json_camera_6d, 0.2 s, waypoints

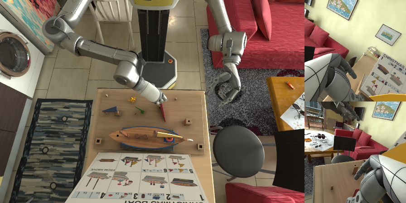R 40 -31 790, 31 11 94, 71 63 -31, 31, tips 13 18 134, 16 83 135, 7 47 80, -11 44 71. L 244 -14 624, -70 68 23, -63 -73 25, 28, tips 14 -20 134, 17 -81 136, 7 -47 80, -11 -43 71. Base. Camera 1767, 0 -33 -94
{"right": {"position": [0.040, -0.031, 0.790], "rotation": [0.632, -0.766, -0.118, 0.709, 0.633, -0.310], "gripper": 0.031, "thumb": [0.013, 0.018, 0.134], "index": [0.016, 0.083, 0.135], "middle": [0.007, 0.047, 0.080], "ring": [-0.011, 0.044, 0.071]}, "left": {"position": [0.244, -0.014, 0.624], "rotation": [-0.338, -0.032, -0.941, -0.630, -0.735, 0.251], "gripper": 0.028, "thumb": [0.014, -0.020, 0.134], "index": [0.017, -0.081, 0.136], "middle": [0.007, -0.047, 0.080], "ring": [-0.011, -0.043, 0.071]}, "base": [0.000, 0.000, 0.000]}

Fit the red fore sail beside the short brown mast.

{"right": {"position": [0.038, -0.046, 0.798], "rotation": [0.779, -0.570, -0.264, 0.466, 0.806, -0.365], "gripper": 0.031, "thumb": [0.013, 0.019, 0.134], "index": [0.016, 0.083, 0.135], "middle": [0.007, 0.047, 0.080], "ring": [-0.011, 0.044, 0.071]}, "left": {"position": [0.245, -0.014, 0.624], "rotation": [-0.337, -0.032, -0.941, -0.631, -0.734, 0.251], "gripper": 0.027, "thumb": [0.014, -0.020, 0.134], "index": [0.017, -0.081, 0.136], "middle": [0.007, -0.047, 0.080], "ring": [-0.011, -0.043, 0.071]}, "base": [0.000, 0.000, 0.000]}
